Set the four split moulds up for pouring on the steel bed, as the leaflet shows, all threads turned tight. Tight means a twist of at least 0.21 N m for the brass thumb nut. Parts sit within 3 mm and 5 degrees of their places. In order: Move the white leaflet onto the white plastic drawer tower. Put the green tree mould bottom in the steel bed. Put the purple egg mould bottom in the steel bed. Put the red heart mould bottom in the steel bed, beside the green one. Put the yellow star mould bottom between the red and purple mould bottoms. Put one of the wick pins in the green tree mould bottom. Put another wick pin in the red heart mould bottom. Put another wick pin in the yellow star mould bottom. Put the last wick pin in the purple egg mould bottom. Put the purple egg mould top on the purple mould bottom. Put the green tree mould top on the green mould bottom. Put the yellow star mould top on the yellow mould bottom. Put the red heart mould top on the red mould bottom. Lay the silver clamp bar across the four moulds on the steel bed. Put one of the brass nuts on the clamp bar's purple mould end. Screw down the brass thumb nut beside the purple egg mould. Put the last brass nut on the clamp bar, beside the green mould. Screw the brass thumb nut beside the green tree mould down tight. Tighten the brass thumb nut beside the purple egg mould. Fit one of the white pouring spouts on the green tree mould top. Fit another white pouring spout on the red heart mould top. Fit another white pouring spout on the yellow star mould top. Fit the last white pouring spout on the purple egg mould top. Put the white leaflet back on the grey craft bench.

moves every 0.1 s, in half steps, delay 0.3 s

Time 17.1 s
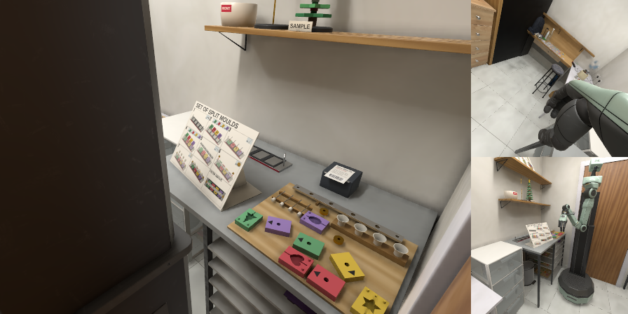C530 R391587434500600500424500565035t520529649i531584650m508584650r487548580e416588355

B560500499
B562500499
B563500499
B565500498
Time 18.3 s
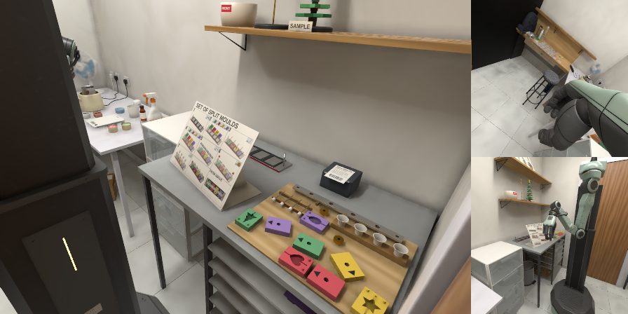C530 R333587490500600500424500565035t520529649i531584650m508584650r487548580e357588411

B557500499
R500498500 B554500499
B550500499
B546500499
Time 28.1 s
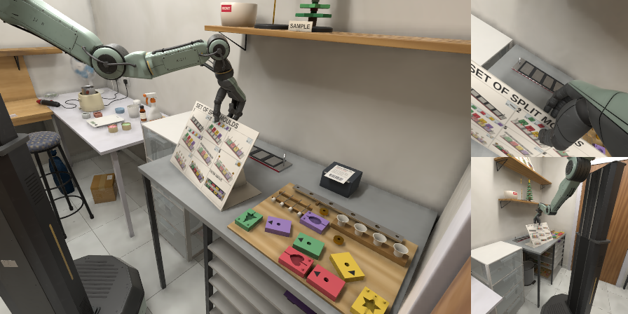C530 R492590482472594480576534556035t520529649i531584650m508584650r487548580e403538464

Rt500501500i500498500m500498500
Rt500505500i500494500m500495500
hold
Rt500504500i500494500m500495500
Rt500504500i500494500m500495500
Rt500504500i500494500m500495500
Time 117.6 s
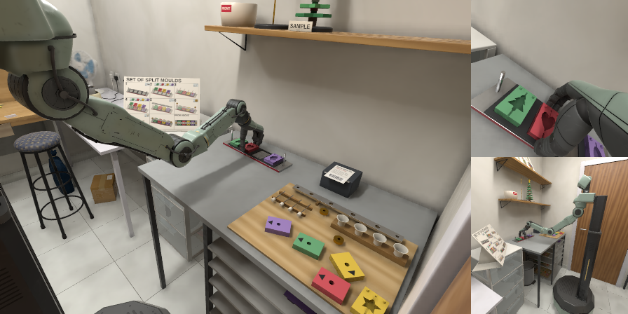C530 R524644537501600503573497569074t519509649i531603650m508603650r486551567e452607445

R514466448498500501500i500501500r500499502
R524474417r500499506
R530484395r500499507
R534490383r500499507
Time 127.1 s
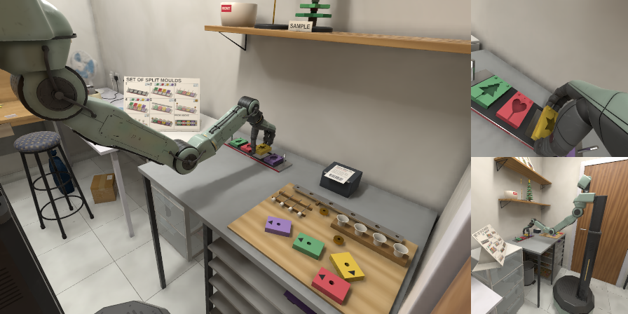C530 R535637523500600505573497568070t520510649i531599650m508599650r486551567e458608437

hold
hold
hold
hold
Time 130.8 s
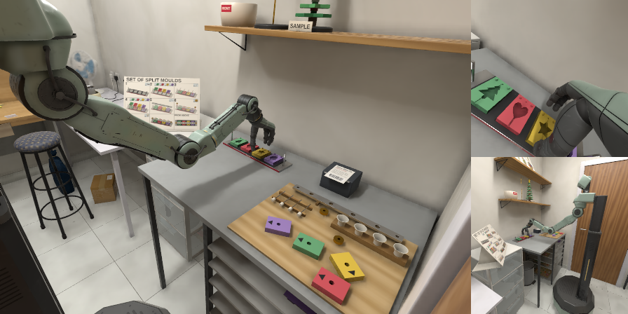C530 R535637525502600501572498569079t520506649i531605650m508605650r486550576e458605441

hold
Rt500498501i499503501m500494499
Rt500492501i495510501m498474489
Rt500486500i493515500m498457467
Rt500484498i493514498m500458452
Ri493509498m504476455
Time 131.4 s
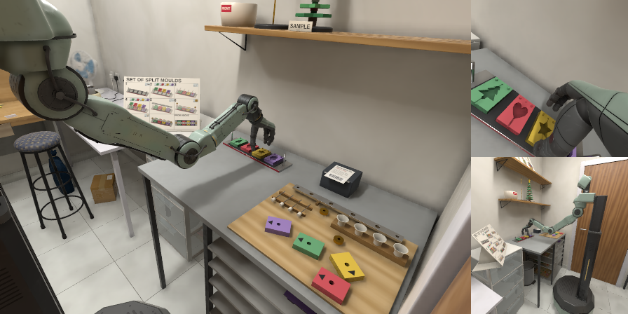C530 R535637525502600501572498569080t520506649i531606650m508604650r487548579e459605441

Rm502494477
Rm500497492
Rt500499500m500499496
Rt500506501i500494501
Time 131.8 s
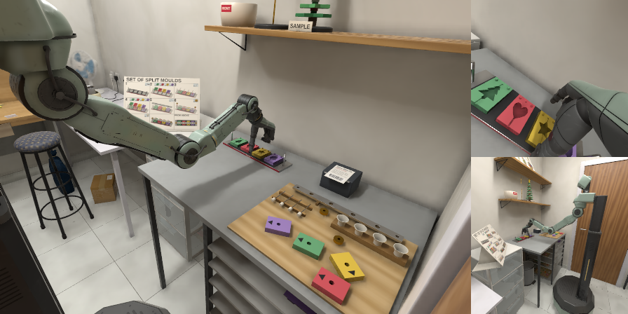C530 R535637525502600501572498569080t520489648i522623649m508554601r487548579e459605441

R500500488501504502500t500510501i500490501
R499498475501508502500t500512501i500488501
R499498459501514502500t500511500i500489500
R499496445504520502500t500510500i500490500
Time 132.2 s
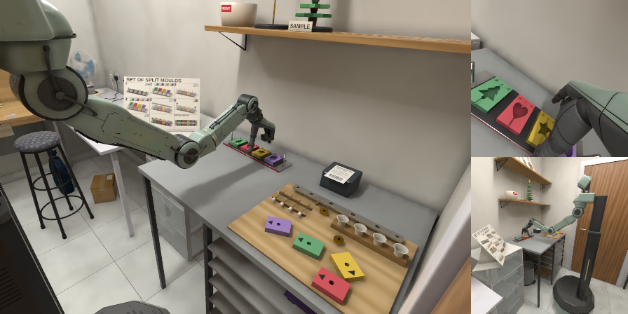C530 R535637525502600501572498569080t519488648i520623649m508552591r487548579e459605441

R500496431505524504500t500510500i500490500
R502494418505528504500t500511500i500490500
R504494410505532504500t500511500i500489500
R506494406506534506500t500510500i500489500
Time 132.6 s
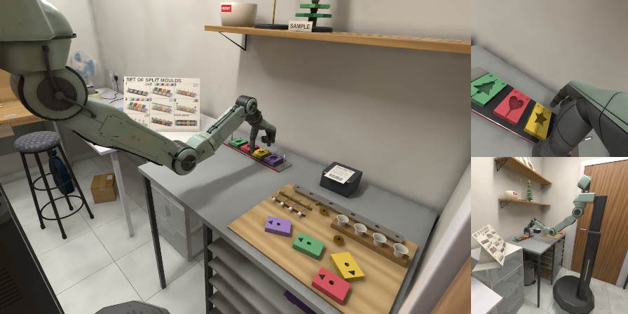C530 R535636517501600503579498561057t520504649i520608649m508552590r487548579e457610436

R508494405506536506500t500510500i500489500
R510496404505536504500t500509500i500489500
R512496405505536504500t500509500i500489501
R520494406506538503500t500509500i501490501
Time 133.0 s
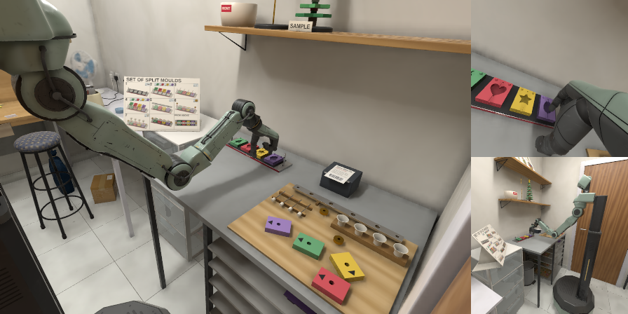C530 R536635498499600508591498541037t520517649i520594650m508552590r487548579e453619427

R525492407506540503500t500510500i501489500
R530494411505540501500t500510500i501494500
R534494411507540500500t500500499i500496499
R537494412507540500500t500505498i501492498m500500498r500500499
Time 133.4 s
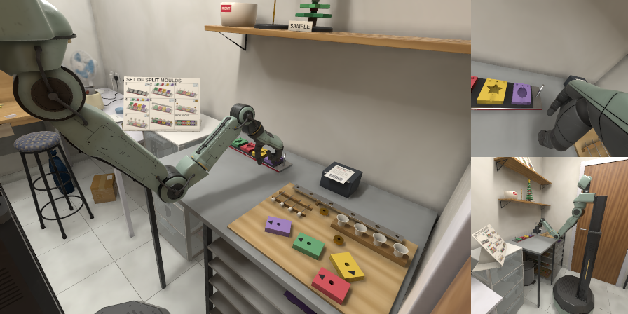C530 R539634477500599514599498514020t519528649i520581651m508552590r487548579e451624418

R534492411506540499500t500501500i500499500m499500500r500500501
R530494411506540499500m500500501
R527494411508540498500t500502501m500500501r500500501
R524494410507540496500t500502499i500497499r500500499
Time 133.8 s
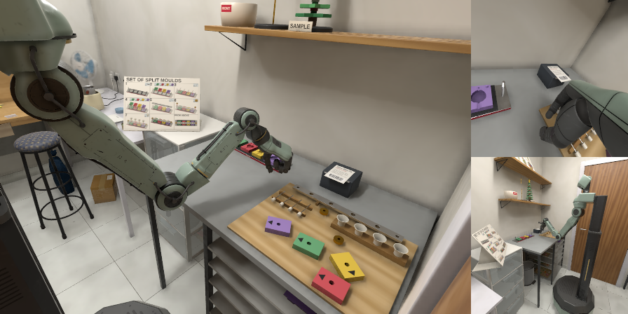C530 R546632458504598520599499484009t519534648i521573650m508552589r487548579e452626412

R520494410505538497500t501509498i502491498m500500497r500500497
R517494409505538497500t500501500i500501500m500500499r500500499
R515496418504534495500r500500501
R513500430504530495500m500500502
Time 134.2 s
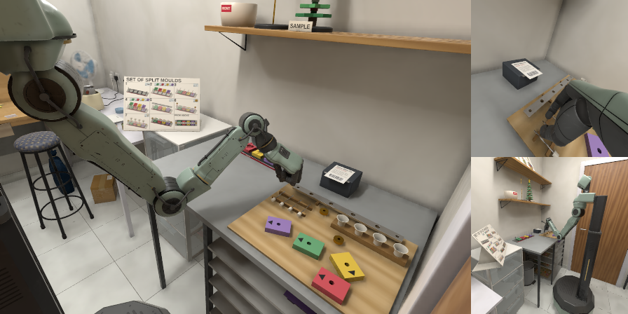C530 R552631439512596524589500455005t520538648i521573650m508552590r487548580e453627406

R509502444502524496500m500500501
R506504455502518499500
R505508469502514499500
R503510482501508497500
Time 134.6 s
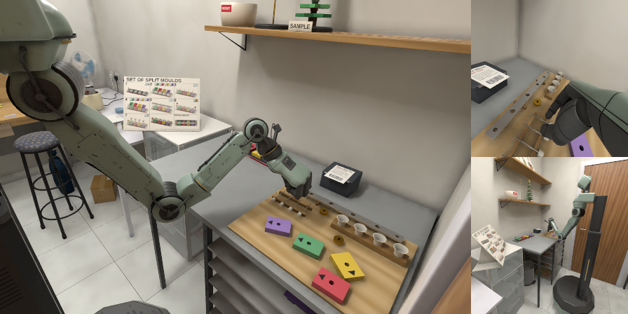C530 R556630420521595524575500433004t520539648i521573650m508552589r487548580e453628401

R500510493499504498500
R501508497
hold
R500502500
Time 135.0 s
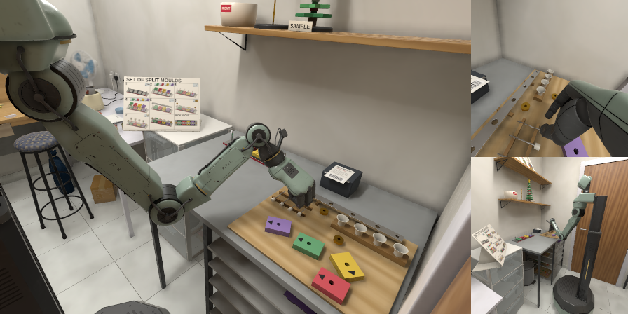C530 R557631413525594523567500426005t520539648i521573650m508552590r487548580e452629399

hold
hold
hold
R500516500
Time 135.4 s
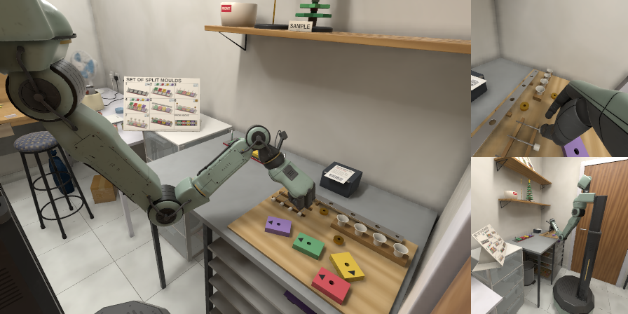C530 R557632413526594523567500425005t520539648i521573650m508552590r487548580e452629399

R500532500500498500500
R500544500
R500546500
R500538500
R498526501
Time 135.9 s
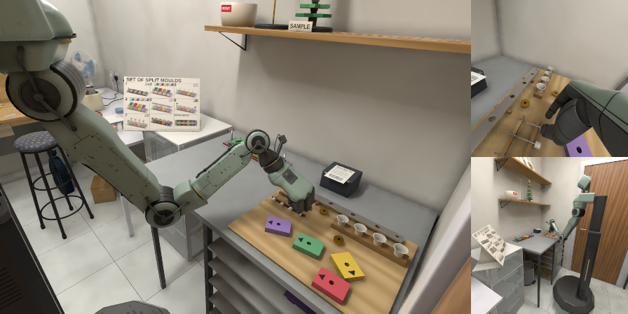C530 R558637413525594523567500426005t520539648i521573650m508552590r487548580e450630398

R498516501
R500510500
hold
hold
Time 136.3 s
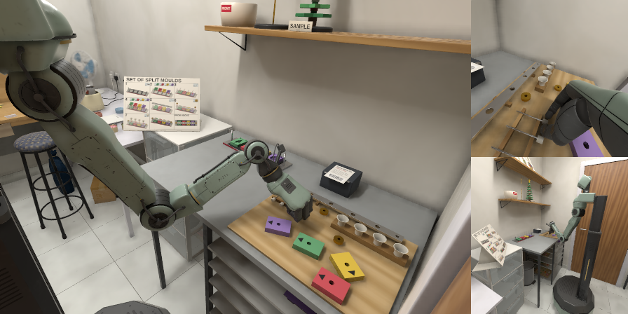C530 R557645413525594523567500426005t520539648i521573650m508552590r487548580e447632397

hold
Rt500503500i500497500
Rt500504500i500496500
Rt500504500i500496500
Rt500504500i501495500
Rt500501499i500498499
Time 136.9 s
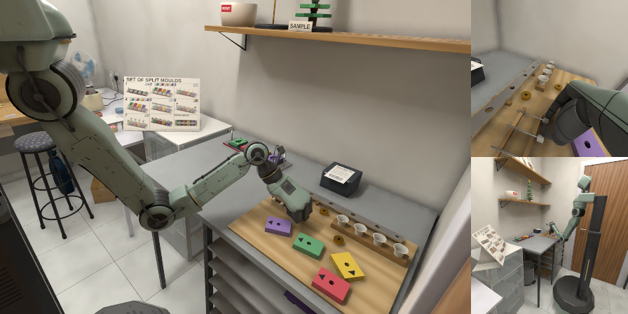C530 R558645413525594523567500426004t520539648i521573650m508552590r487548580e446632397

Rt500504498i501495498m500500497r500500497
R499490505m500499496r500500496
R494474513t500505499
R484466537m500500496r500500497
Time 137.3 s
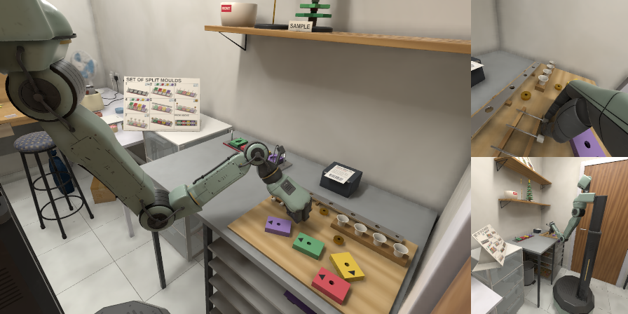C530 R558645413525594523567500426000t520542649i521570651m508552590r487548580e446632397

R469474571m500500496r500500497
R459484597499500503500m500500496r500500497
R453494610499502503500
R449498617t501505499m500501498r500501498
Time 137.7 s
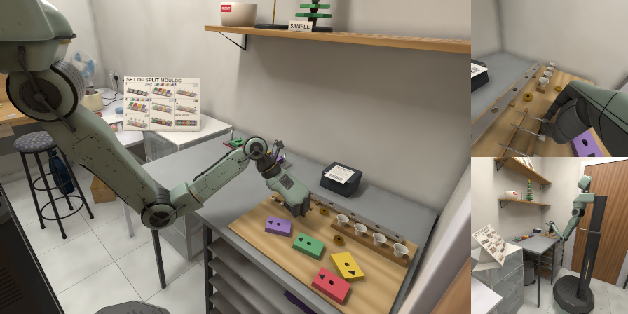C530 R556641416526594523567500426000t519542648i522569650m508552585r487548576e447632399

R448500618
R449498617
R449498617499500503500
R449498619
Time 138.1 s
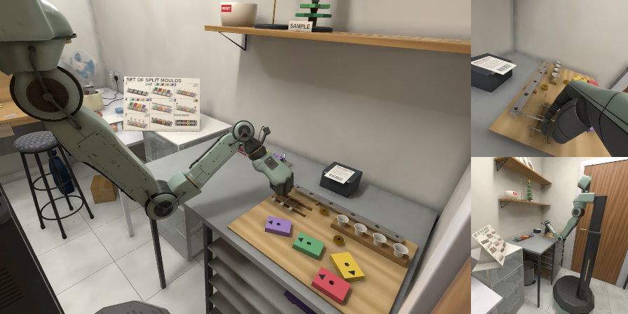C530 R546639440525594522566500425000t519542648i522569650m508552581r487549572e445631409

R449498619
R449498617501502502500
R449498617
R449498617498500501500
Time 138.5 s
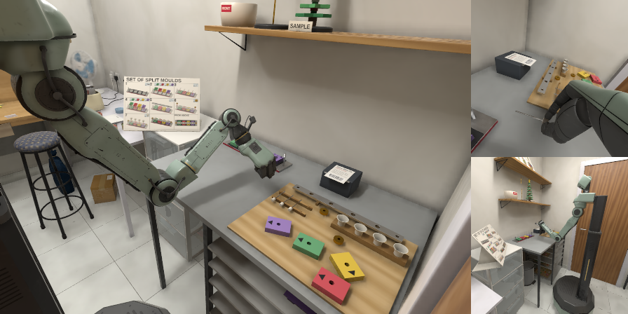C530 R534638465525594521566500425000t519543648i522569650m508553581r487549572e442627421

R449498617
R448496618501500502500
R448498618
R451498611501500502500
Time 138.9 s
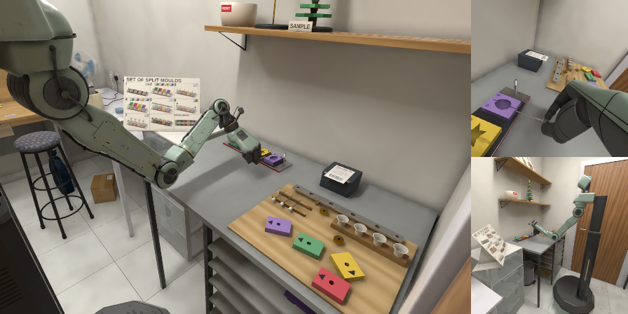C530 R523638491525595520565499424000t519543648i522569650m508553581r487549572e440620436

R457498601
R460496592501500502500
R467498579
R472500567
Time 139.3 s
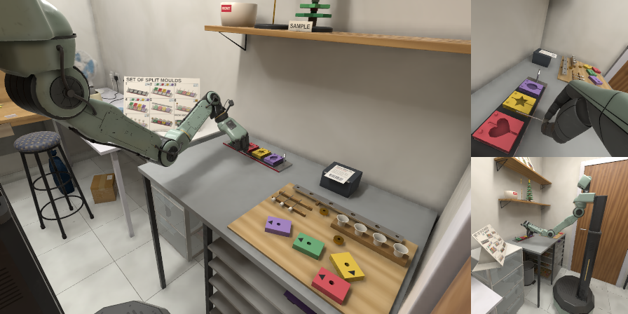C530 R512638517525595520564499424000t519543648i522569650m508553581r487549572e438608452

R476502558
R480504546501500502500
R485508534
R492510518
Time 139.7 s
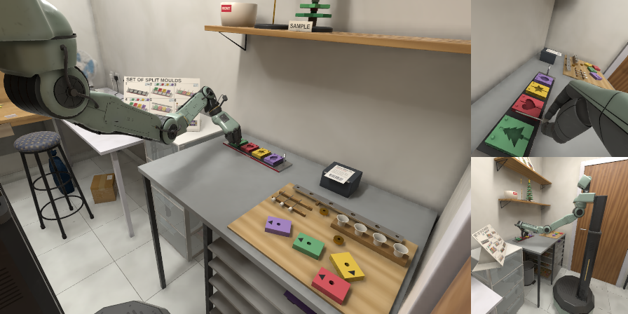C530 R504638535524595519564499423000t519543648i522569650m508553581r487549572e436594465

R499510505t502505499m500500499r500501499
hold
hold
hold
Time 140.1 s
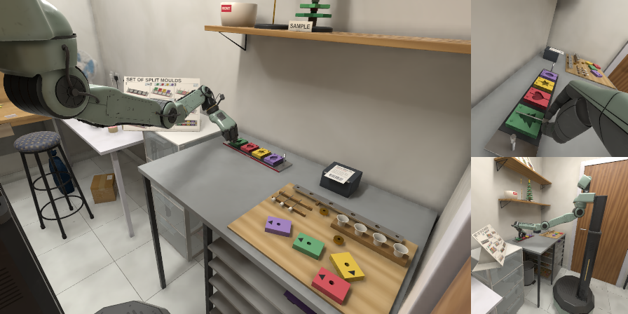C530 R501640542524595519564500423000t519543648i522569650m508553581r487549572e435583472

hold
hold
R498508497
R494516494500498500500
R495518496
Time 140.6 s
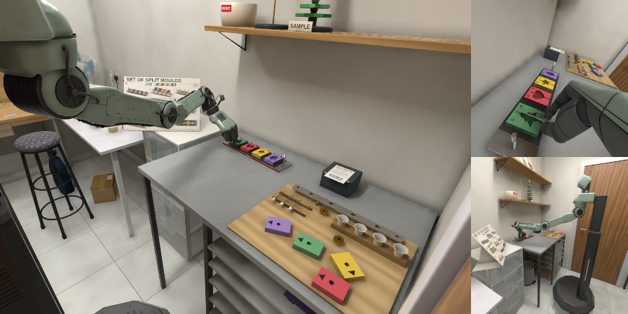C530 R501640543523595520564500423000t520543649i522569650m508553580r487550571e435583471

R499512498
R503506501
R504502502
hold
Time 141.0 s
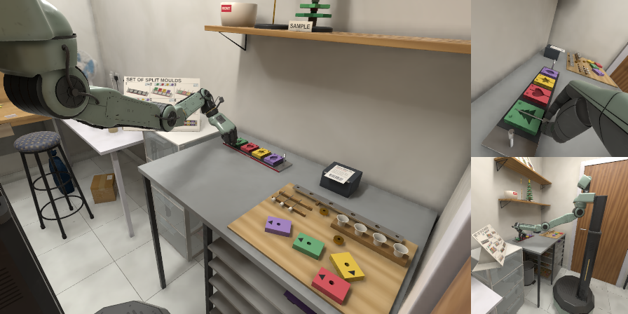C530 R500643542523595520565500424000t520543649i522569650m508553580r487550571e435586470

hold
R500500500
hold
Rt501504499i500497500
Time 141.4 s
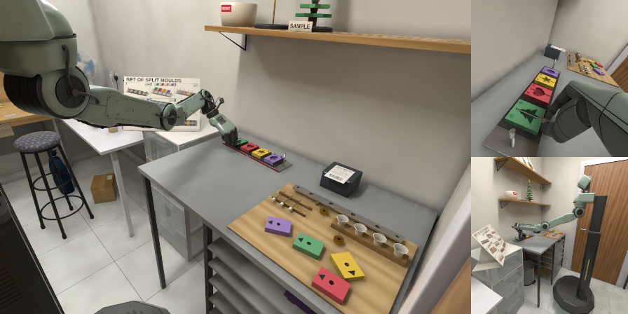C530 R501644542523595520565500424000t520543649i522569650m508553580r487550571e435585471

Rt500501500i500499500
Rt500499500i500500499
Ri500500499
Rt500499500i500501500
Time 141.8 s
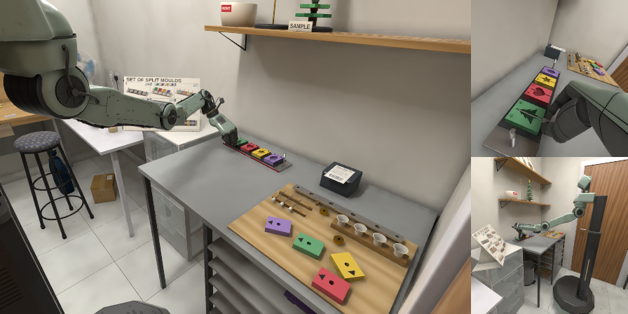C530 R501644542523595520565500424000t520543649i522570650m508553580r487550571e435584471

Rt500499500i500502500
Rt500498500i500502500
R500496500
R499492498m500500503r500499504
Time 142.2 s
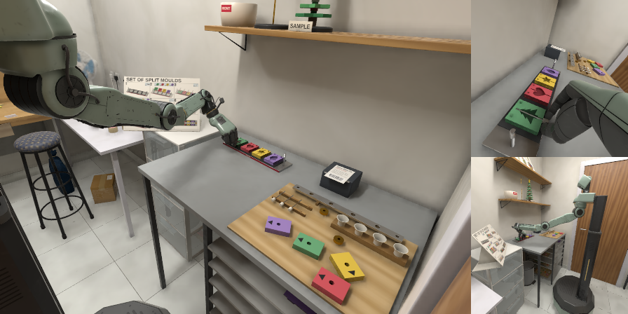C530 R501644542523595520565500424002t520541649i522571650m508553580r487550571e435584471

R498488497r500499506
R497482495i500501501r500499506
R504476486m500500503r500499505
R510476473
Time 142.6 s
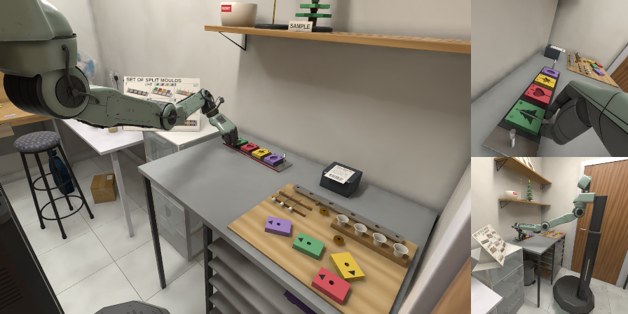C530 R501643542523595520565500424004t520539649i522572650m508553580r487550571e435585471

R520482454499500498500i499500500m500500503
R525488439m500500503r500500501
R531490429502500499500
R536492417m500500503
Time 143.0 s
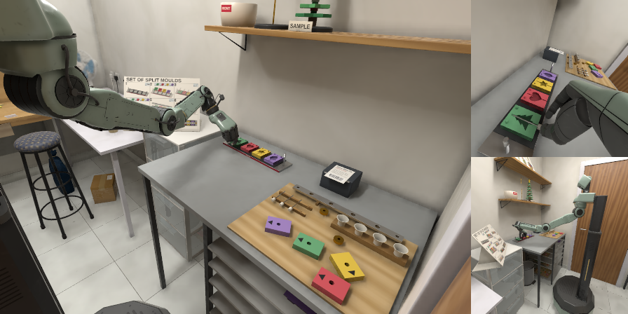C530 R501638539523595520565500424005t520539649i522573651m508553584r487549579e435590468

R540494405
R544494396m500500502
R546494391499498498500
R546494388
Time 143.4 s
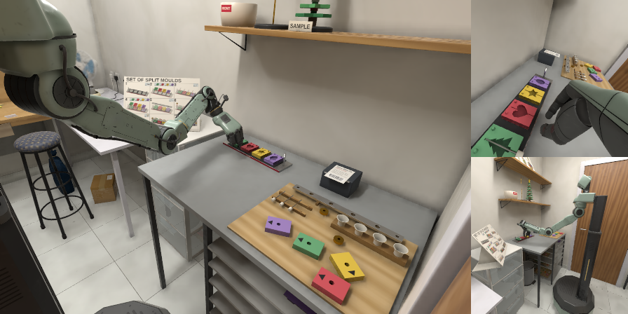C530 R508636524524595521565500424005t520539649i521573651m508553588r487548580e436605457

R546494388
R546494388
R547494390
R547492390499500498500
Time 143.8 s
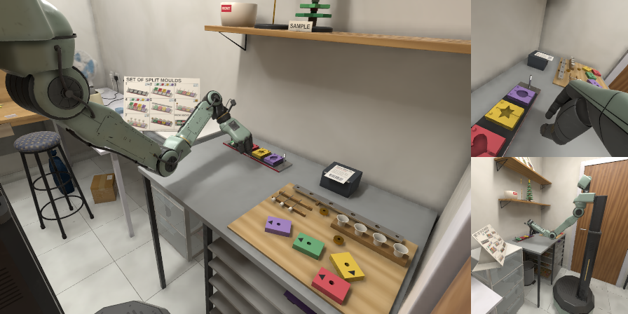C530 R517634500524595522566500425005t520539649i521573651m508553589r487549580e439617442

R545492389
R545492389
R547492390500500500500
R547494390
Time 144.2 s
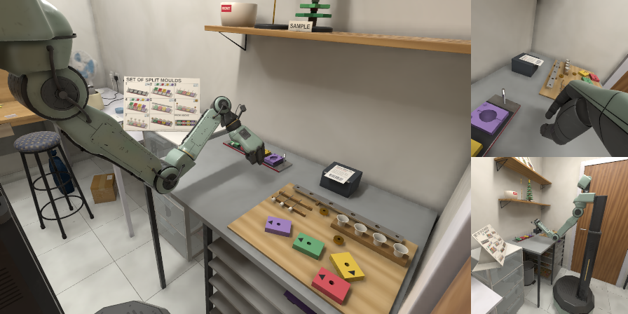C530 R528632476524595522566500425005t520539649i521573651m508553589r487549580e442624428

R545492389501500497500
R545492389
R544494392
R540496405
